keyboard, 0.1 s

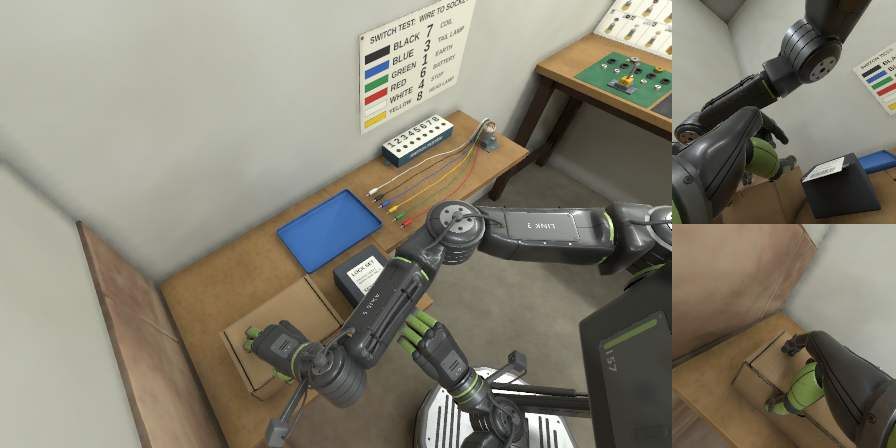R -172 661 161, -27 96 4, -76 -23 61, 80, tips 15 0 124, 24 94 125, 6 96 125, -10 40 66, -21 39 60. L 89 620 235, -59 32 75, 29 94 -17, 10, tips 15 -28 124, 16 -64 125, 6 -43 74, -10 -40 66, -21 -39 59. Base. Camera 758, -6 81 59, 100 7 0

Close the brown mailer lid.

R> f1 x1 middle 0 0 1 L> d4 r1 w4 k1 e1 j1
